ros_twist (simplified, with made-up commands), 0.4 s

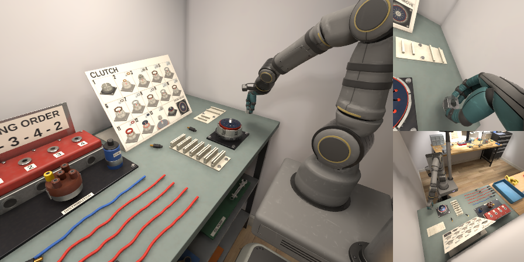R 371 -242 102, 0 0 -100, 56 -83 0, 20, tips 13 24 104, 20 57 105, 5 55 105. Base. Camera 121 536 452, 48 -72 -51, -82 -57 3

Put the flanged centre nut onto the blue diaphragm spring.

twist: {linear: {x: 0.073, y: 0.193, z: 0.017}, angular: {x: -0.02, y: 0.00, z: -0.18}}
gripper: {position: 0.004}
thumb: {thumb_x: 0.002, thumb_y: 0.003, thumb_z: -0.003}
index: {index_x: 0.000, index_y: -0.002, index_z: 0.000}
middle: {middle_x: 0.000, middle_y: -0.003, middle_z: 0.000}
cmd_vel: {linear: {x: 0.000, y: 0.000}, angular: {z: 0.000}}
